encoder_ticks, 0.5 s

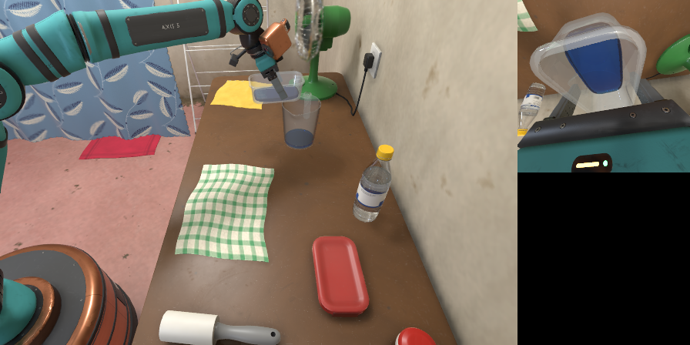R joints -34 30 65 -13 63 32, 892 510 193, 44 5 -90, -10 99 0, 90. Camera 865 -279 601, -5 72 -70, 100 2 -5
1658,2385,2782,1896,2763,2413,90

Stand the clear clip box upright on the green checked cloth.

1682,2308,2890,1857,2755,2501,80
